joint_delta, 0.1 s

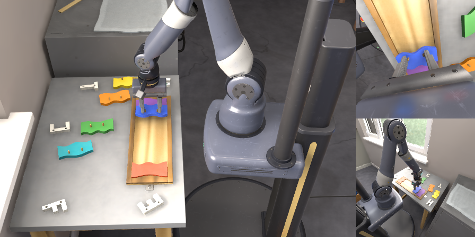R joints 9 30 118 0 33 74, 366 -48 900, -1 0 -100, 99 12 -1, 46. Torso joints 537. Base. Camera 174 1019 1921, 7 -71 -70, -100 -9 0

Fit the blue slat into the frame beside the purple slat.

R499505498500497501490 B500500500
